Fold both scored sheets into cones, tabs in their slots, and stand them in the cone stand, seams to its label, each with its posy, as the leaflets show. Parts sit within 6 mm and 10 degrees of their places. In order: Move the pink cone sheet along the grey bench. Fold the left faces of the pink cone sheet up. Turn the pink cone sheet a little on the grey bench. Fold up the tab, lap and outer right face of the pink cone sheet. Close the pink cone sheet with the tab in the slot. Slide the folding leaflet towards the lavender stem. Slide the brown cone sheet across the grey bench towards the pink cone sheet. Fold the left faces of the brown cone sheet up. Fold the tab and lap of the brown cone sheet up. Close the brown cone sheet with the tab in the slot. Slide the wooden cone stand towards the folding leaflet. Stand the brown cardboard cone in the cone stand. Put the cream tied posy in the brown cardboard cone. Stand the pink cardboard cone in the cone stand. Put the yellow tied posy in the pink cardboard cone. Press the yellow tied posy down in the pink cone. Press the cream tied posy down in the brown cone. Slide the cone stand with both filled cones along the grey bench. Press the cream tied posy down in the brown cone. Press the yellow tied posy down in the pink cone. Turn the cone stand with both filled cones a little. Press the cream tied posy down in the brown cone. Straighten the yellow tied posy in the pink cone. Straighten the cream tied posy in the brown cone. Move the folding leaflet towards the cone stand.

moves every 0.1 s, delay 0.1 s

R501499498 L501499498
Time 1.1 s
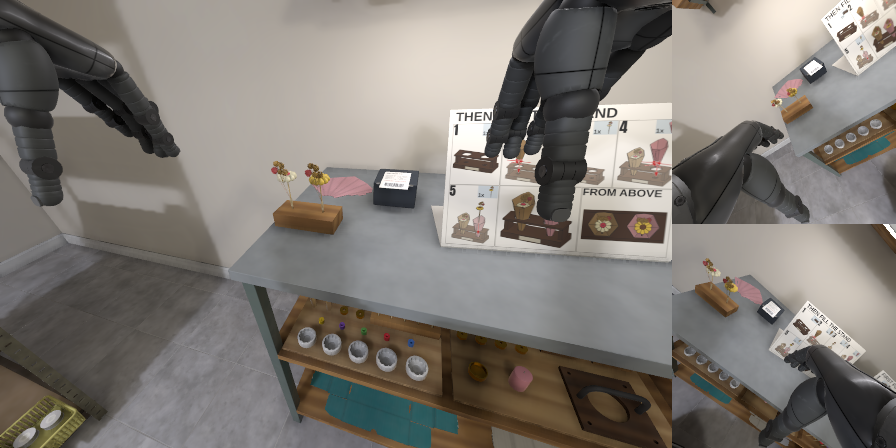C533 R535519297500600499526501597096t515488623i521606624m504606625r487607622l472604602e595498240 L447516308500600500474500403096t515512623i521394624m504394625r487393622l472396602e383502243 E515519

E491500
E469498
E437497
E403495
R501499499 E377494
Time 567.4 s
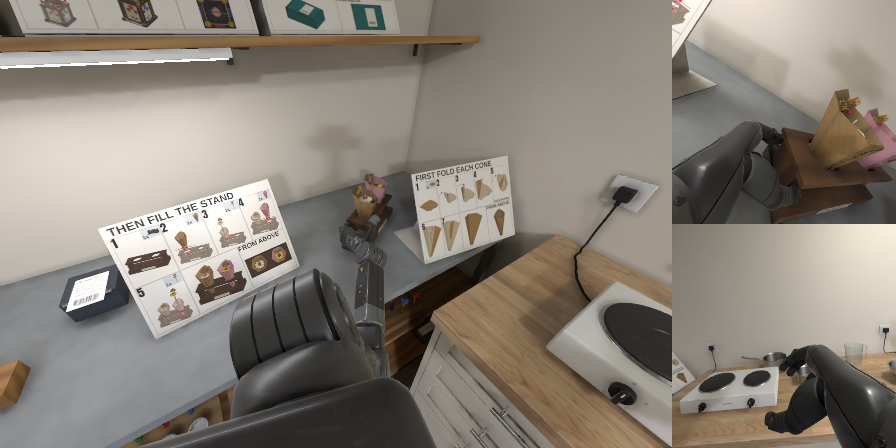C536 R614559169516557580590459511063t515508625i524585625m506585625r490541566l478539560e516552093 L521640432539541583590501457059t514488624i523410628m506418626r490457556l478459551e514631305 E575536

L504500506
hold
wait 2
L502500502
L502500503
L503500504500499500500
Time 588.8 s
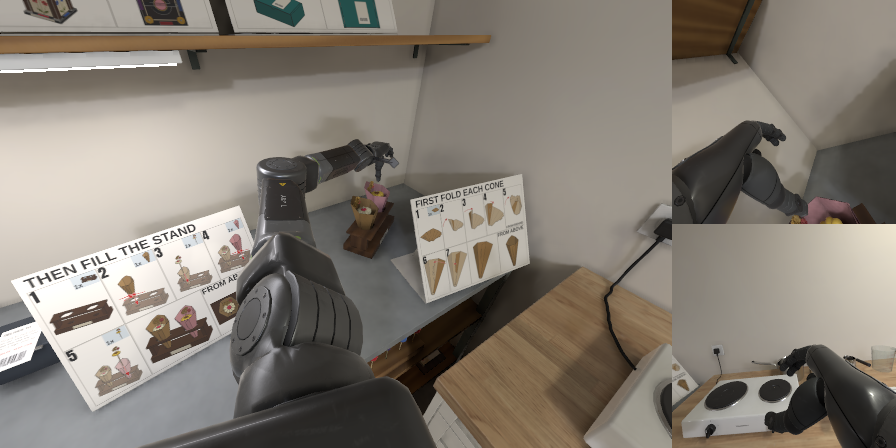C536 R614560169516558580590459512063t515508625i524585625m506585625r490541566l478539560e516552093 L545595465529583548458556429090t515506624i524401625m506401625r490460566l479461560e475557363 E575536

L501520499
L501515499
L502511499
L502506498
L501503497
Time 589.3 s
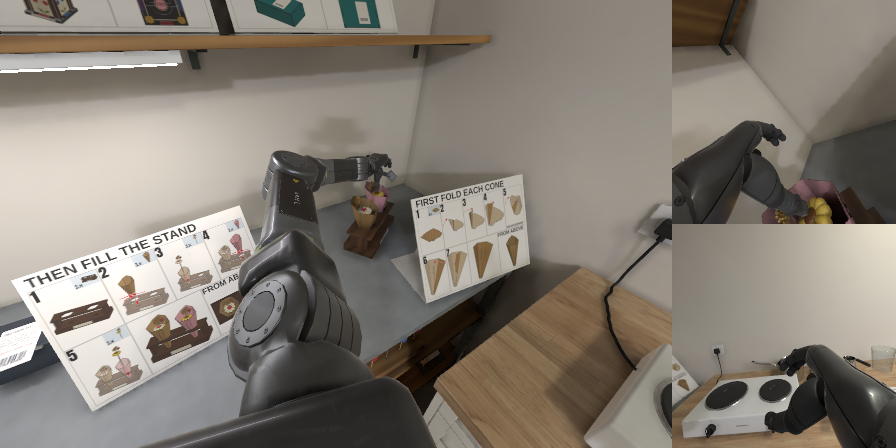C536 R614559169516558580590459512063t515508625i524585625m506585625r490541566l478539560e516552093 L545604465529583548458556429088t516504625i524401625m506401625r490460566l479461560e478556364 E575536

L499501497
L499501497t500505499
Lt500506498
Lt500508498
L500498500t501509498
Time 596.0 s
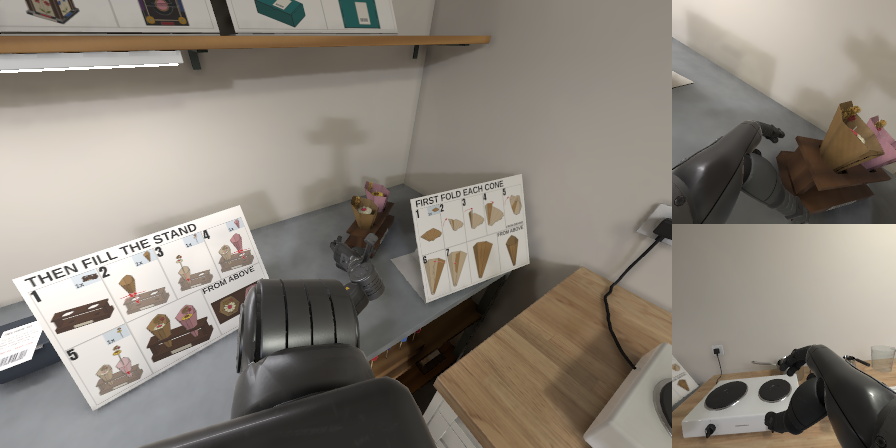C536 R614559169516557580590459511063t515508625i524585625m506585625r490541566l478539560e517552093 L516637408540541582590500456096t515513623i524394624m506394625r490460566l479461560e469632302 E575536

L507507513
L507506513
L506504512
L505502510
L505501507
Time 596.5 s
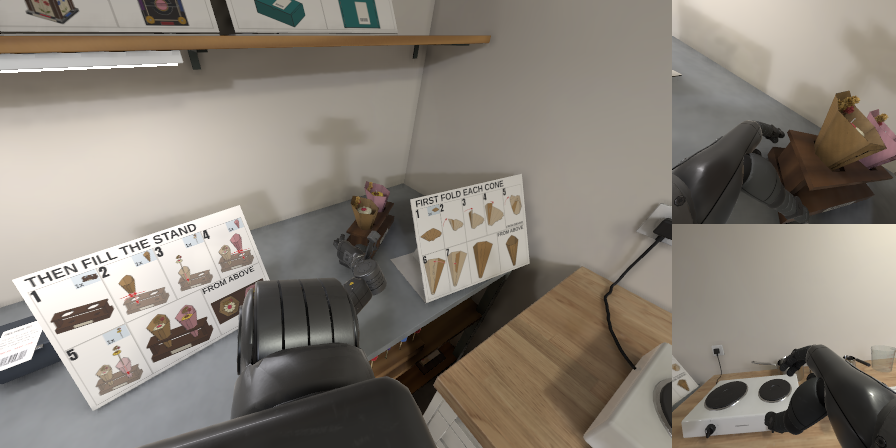C536 R614559169516557580590459511063t515508625i524585625m506585625r490541566l478539560e517552093 L519639414540541582590500456096t515513623i524394624m506394625r490460566l479461560e473632306 E575536

L504501505
hold
L501500502e498498503
Le497499502
hold
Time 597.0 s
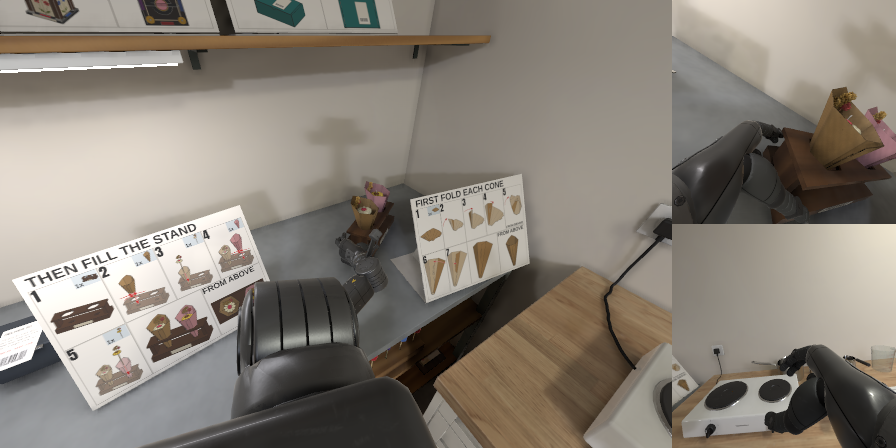C536 R614559169516557580590459511063t515508625i524585625m506585625r490541566l478539560e516552093 L520640416540541582590500456096t515513623i524394624m506394625r490460566l479461560e473632307 E575536

hold
hold
Lt500495501i500509501m500505500
hold
Lt500494501i500507501m500505500
Lt500493500i500506500m500505500
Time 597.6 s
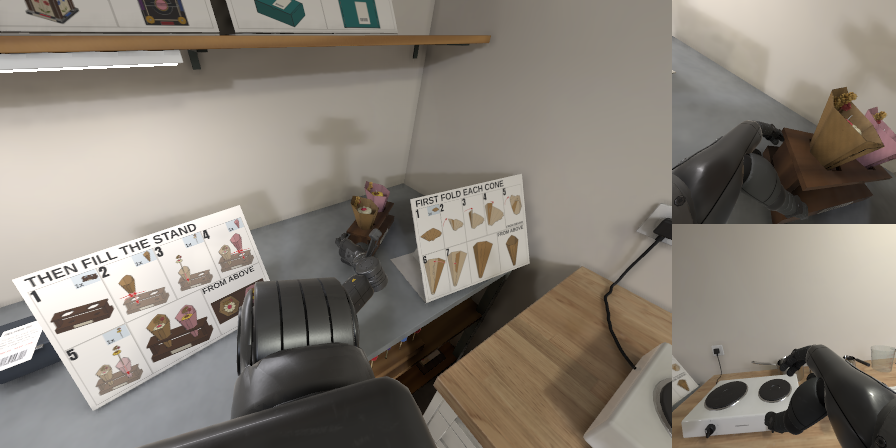C536 R614559169516557580590459511063t515508625i524585625m506585625r490541566l478539560e516552093 L520640416540541582590500456091t515507624i524403625m506399625r490460566l479461560e473632307 E575536

Lt500494500m500505500
Lt500494500i500504500m500505500
Lt500494500i500505500m500505500
Lt500493500i500505500m500505500
Lt500494500i500505500m500505500
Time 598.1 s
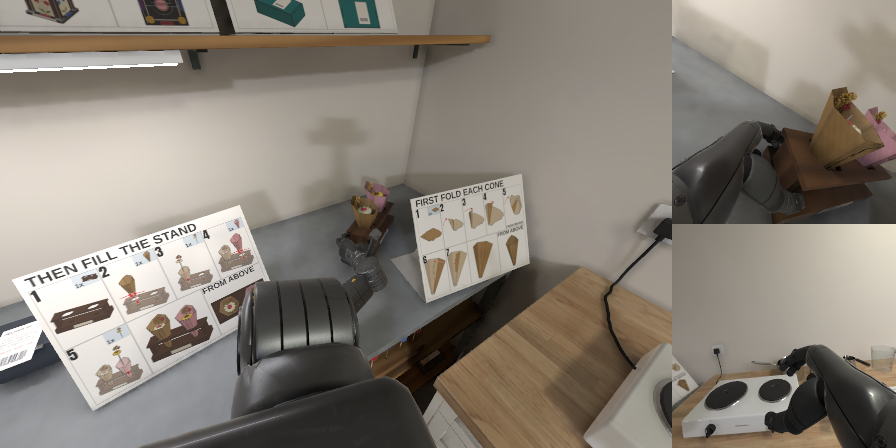C536 R614559169516557580590459511063t515508625i524585625m506585625r490541566l478539560e517552093 L520640416540541582590500456073t515497624i524412625m506407625r490460566l479461560e473632307 E575536

Lt500494500i500505500m500505500
Lt500495500i500505500m500505500
Lt500495500i500505500m500505500
Lt500500501i500505500m500505500
Li500505500m500505500
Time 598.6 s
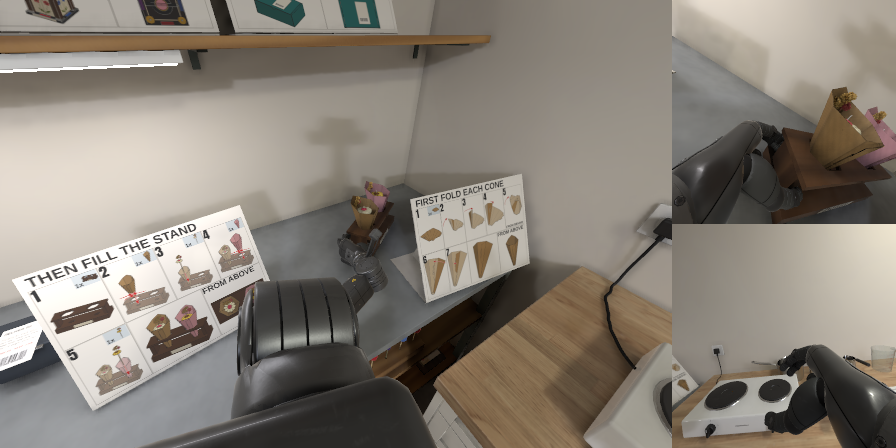C536 R614559169516557580590459511063t515508625i524585625m506585625r490541566l478539560e516552093 L520640416540541582590500456060t515491624i524418625m506415625r490460566l479461560e473632307 E575536

Li501500500m500505500
Lt500502500i500499500m500505500
Lt500503499m500505500
Lt500501500i500501500m500501500
Lt501495500i500504500m500502500r500500498l500500499
Lt501490500i500506500m500504499r500500497l501500497
Lr500500497
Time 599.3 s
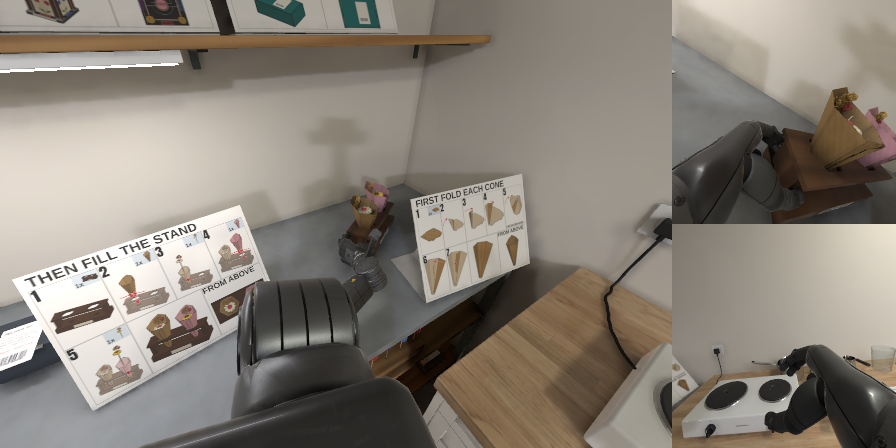C536 R614559169516557580590459511063t515508625i524585625m506585625r490541566l478539560e517552093 L520640416540541582590500456058t515492625i524420626m506419625r490460565l479461559e473632307 E575536

Lt500491500i499507500m500507499r500500497l501499497
Lt500491499i499507499r500500497l501500497
Lr500500497l500500498
Lr500500497l500500498
Lr500499497l500500498
hold
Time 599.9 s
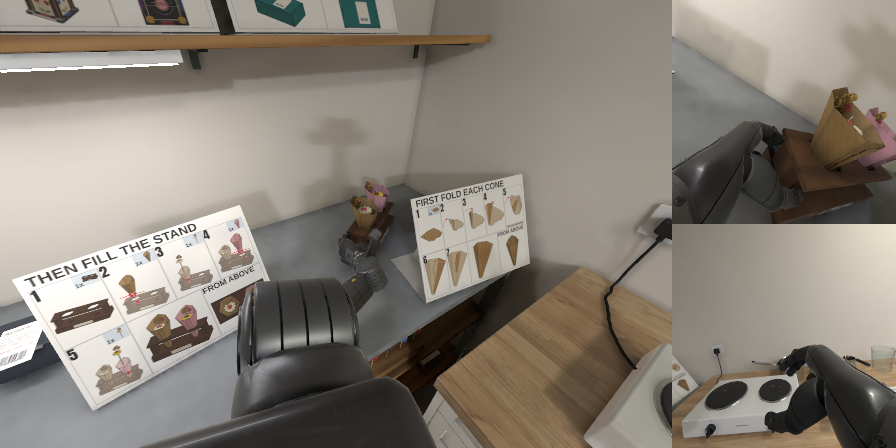C536 R614559169516558580590459511063t515508625i524585625m506585625r490541566l478539560e517552093 L520640416540541582590500456056t515491624i524421625m506421625r490460559l479461553e473632307 E575536

Lt501488500m500507499r500499498l500499498
L502500500t501485499i499509499m500508498
L502500501t501484499r500499498
L503500502m500509498l500499499
L503500503r499499499
L504500504
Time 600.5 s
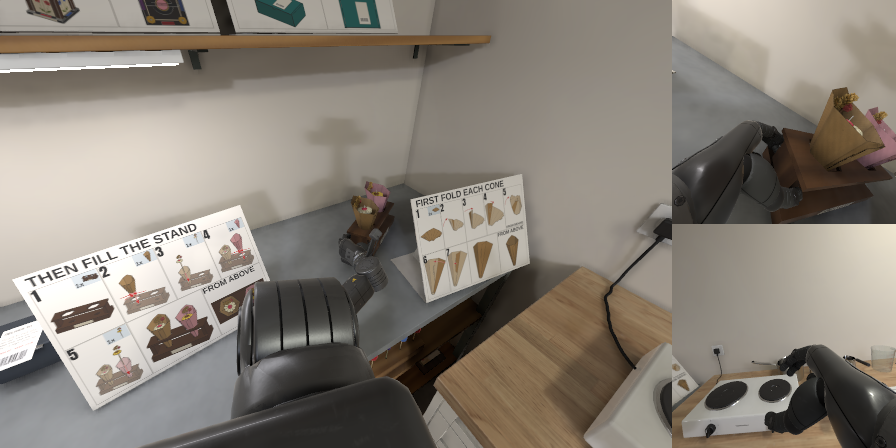C536 R614559169516557580590459511063t515508625i524585625m506585625r490541566l478539560e517552093 L520640416540541582590500456055t515491624i523421625m506421625r490458556l478459551e474632308 E575536

L504500505
L504500506
L504500507
L504500507
L504500507
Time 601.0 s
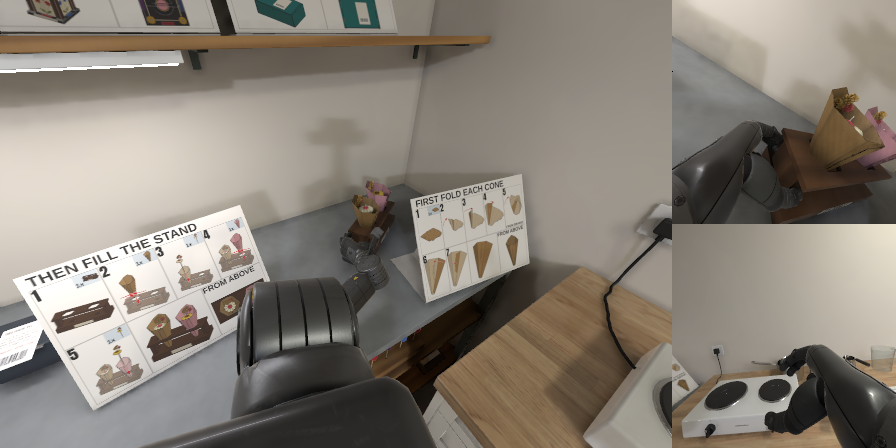C536 R614559169516557580590459511063t515508625i524585625m506585625r490541566l478539560e517552093 L522640418540541582590500456055t515491624i523421625m506421625r490458556l478459551e475632309 E575536

L504500507
L504500508500499500500
L504500508
L503500508
L503500508
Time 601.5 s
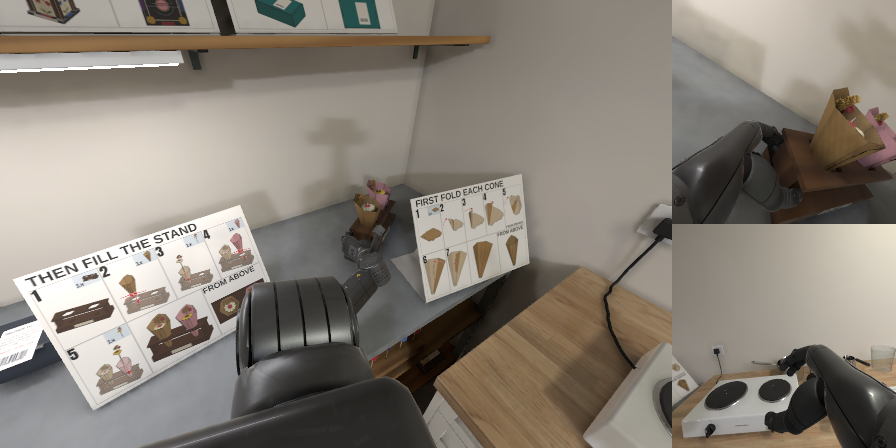C536 R614559169516557580590459511063t515508625i524585625m506585625r490541566l478539560e517552093 L523640420539541582590500457055t514491624i523421625m506421625r490458556l478459551e477631311 E575536

L503500508
L503500508
L503500508
L503500508
L503500508
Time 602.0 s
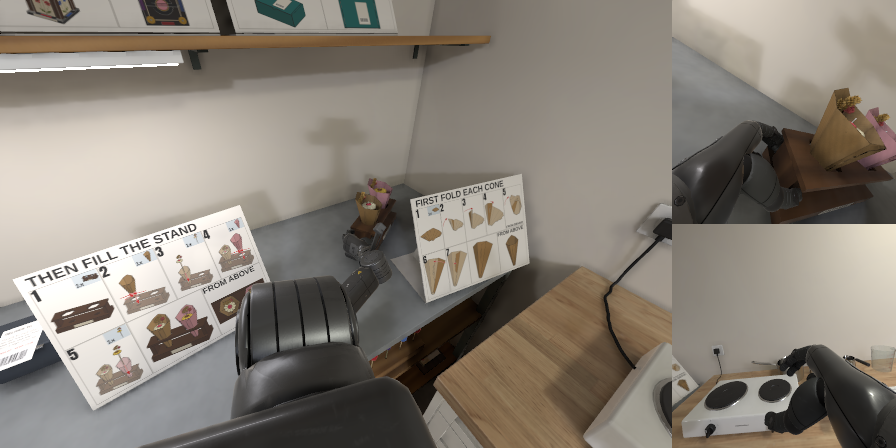C536 R614559169516557580590459511063t515508625i524585625m506585625r490541566l478539560e517552093 L524640423540541582590500457055t514491624i523421625m506421625r490458556l478459551e479631313 E575536

L503500508
L503500508
L503500508
L502500509500501500500
L502500509e498496507
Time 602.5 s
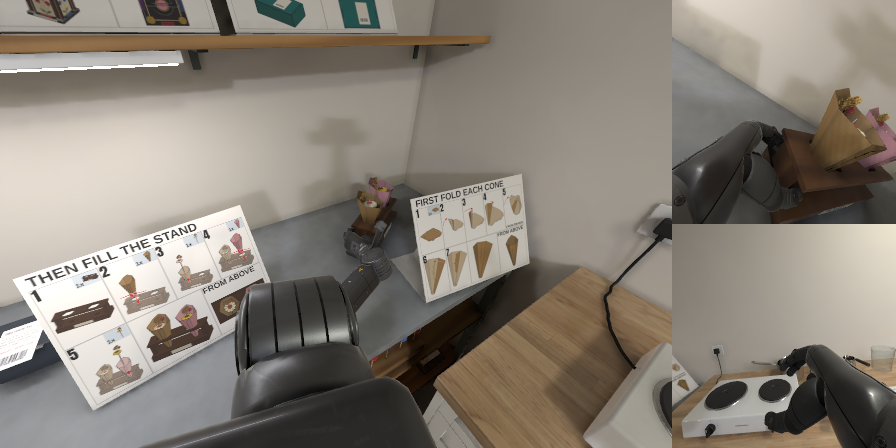C536 R614559169516557580590459511063t515508625i524585625m506585625r490541566l478539560e517552093 L525640425540541582590500456055t514491624i523422625m506421625r490458556l478459551e480630315 E575536

L502500508t503484499i500508499m499508499r500499499
L502500508
L502500508l500499500
L502500508
L502500508
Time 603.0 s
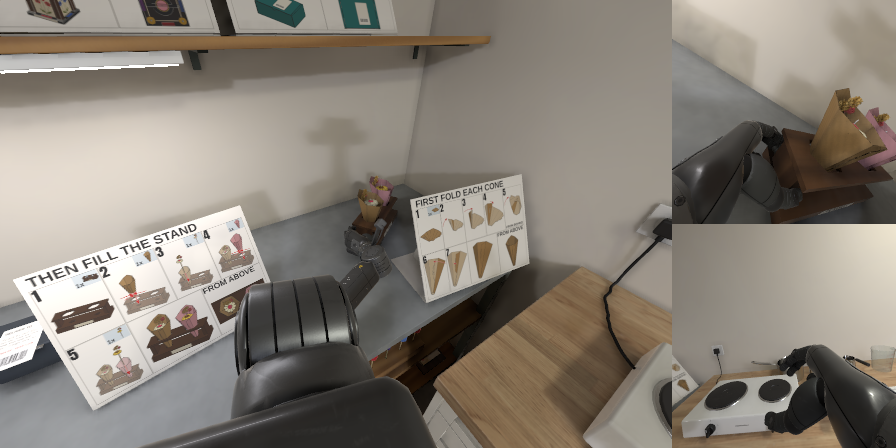C536 R614560169516557580590459511063t515508625i524585625m506585625r490541566l478539560e517552093 L526640428541541582590500456055t514492624i524422625m506421625r490457556l478458551e481629318 E575536

L502500508500500500500
L502500509
L502500509
L502500508500501500500
L502500508
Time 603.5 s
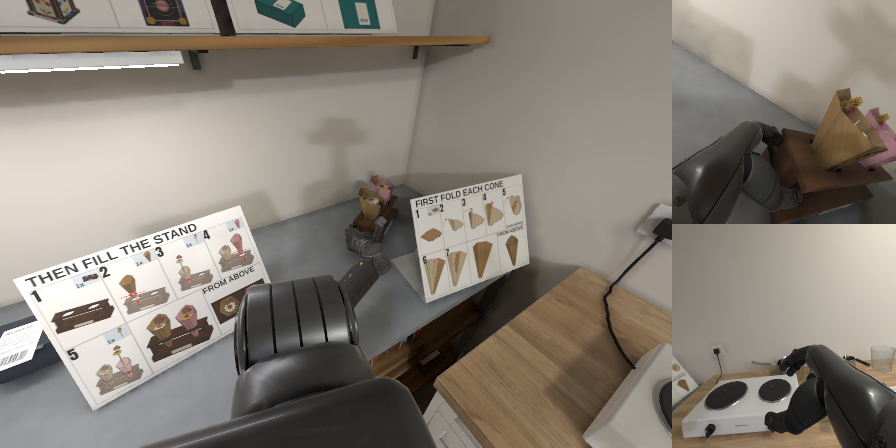C536 R614560169516557580590459511063t515508625i524585625m506585625r490541566l478539560e517552093 L526640431541541581589500455055t514492624i524422625m506421625r490457556l478458551e482629319 E575536

L501500509
L501500509
L502500509
L502500508500500500500
L502500508
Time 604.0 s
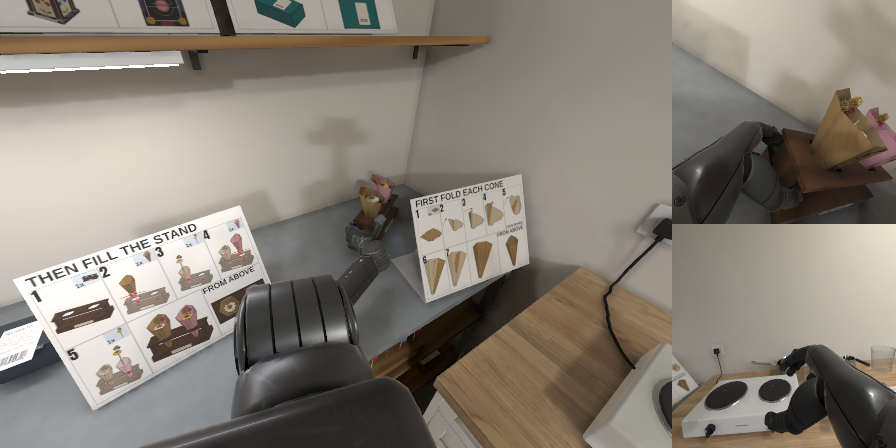C536 R614560169516557580590459511063t515508625i524585625m506585625r490541566l478539560e517552093 L527640433542541581589500454055t514492624i524422625m505421625r490457556l478458551e483628321 E575536

L501500509500501500500
L501500509
L501500509
L502500509
L501500508500500500500
